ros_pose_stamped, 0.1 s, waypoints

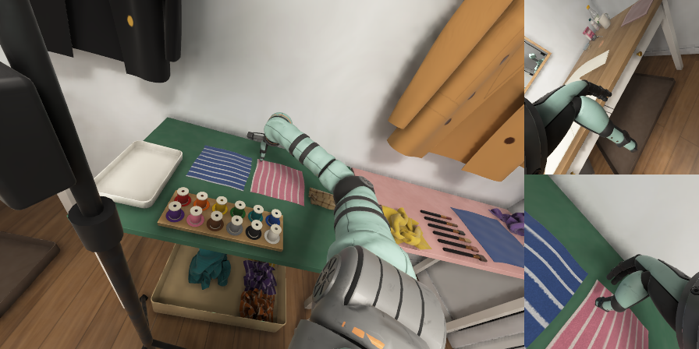R 507 -682 47, 0 0 -100, 53 -85 0, 36, tips 13 15 105, 18 64 105, 4 63 105. L 666 220 168, 0 0 -100, -99 -16 0, 81, tips 13 10 103, 18 -89 104, 3 -89 105. Base. Head -55 30. Camera 211 -75 500, 31 -71 -63, -78 -57 26
right_pose: {position: {x: 0.5075, y: -0.6817, z: 0.0469}, orientation: {x: -0.962, y: -0.273, z: 0.002, w: 0.002}}
right_gripper: {position: 0.0363}
right_thumb: {thumb_x: 0.0126, thumb_y: 0.0147, thumb_z: 0.1045}
right_index: {index_x: 0.0180, index_y: 0.0637, index_z: 0.1049}
right_middle: {middle_x: 0.0040, middle_y: 0.0634, middle_z: 0.1049}
left_pose: {position: {x: 0.6663, y: 0.2199, z: 0.1679}, orientation: {x: 0.762, y: -0.647, z: 0.000, w: 0.001}}
left_gripper: {position: 0.0806}
left_thumb: {thumb_x: 0.0127, thumb_y: 0.0103, thumb_z: 0.1033}
left_index: {index_x: 0.0178, index_y: -0.0890, index_z: 0.1043}
left_middle: {middle_x: 0.0034, middle_y: -0.0895, middle_z: 0.1053}
base: {forward: 0.0000, left: 0.0000, turn_left: 0.000}
head: {pan: -0.961, tilt: 0.523}

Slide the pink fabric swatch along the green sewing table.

right_pose: {position: {x: 0.5075, y: -0.6817, z: 0.0319}, orientation: {x: -0.962, y: -0.273, z: 0.001, w: 0.001}}
right_gripper: {position: 0.0366}
right_thumb: {thumb_x: 0.0126, thumb_y: 0.0148, thumb_z: 0.1045}
right_index: {index_x: 0.0178, index_y: 0.0643, index_z: 0.1053}
right_middle: {middle_x: 0.0030, middle_y: 0.0644, middle_z: 0.1049}
left_pose: {position: {x: 0.6661, y: 0.2202, z: 0.1672}, orientation: {x: 0.766, y: -0.643, z: 0.001, w: 0.001}}
base: {forward: -0.0005, left: -0.0005, turn_left: 0.000}
head: {pan: -0.955, tilt: 0.523}
